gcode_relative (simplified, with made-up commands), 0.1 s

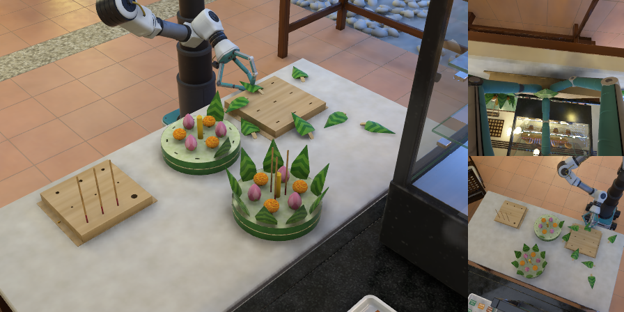R 496 -138 17, 83 -2 -56, 23 92 32, 21, tips 0 -15 168, 14 7 168, -17 10 169. Base. Camera 1703 -1269 1056, -59 51 -62, 66 75 -1

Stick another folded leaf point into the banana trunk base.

G91 G1 X0.0 Y0.0 Z0.0 A0.0 B0.0 C0.0 S6.1
M100 (thumb) 0.0 1.6 0.0
M100 (middle) 1.1 -1.0 0.1
